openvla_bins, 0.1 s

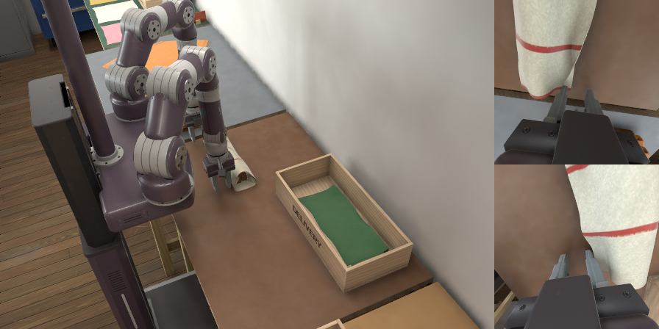R -86 70 1583, 6 75 66, 92 -30 25, 35. L -186 -108 1785, 6 75 66, -93 29 -24, 35. Base. Camera 1923, -6 -75 -66

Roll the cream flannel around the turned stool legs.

127 124 123 129 127 129 113 127 124 123 128 128 128 112 128 128 128
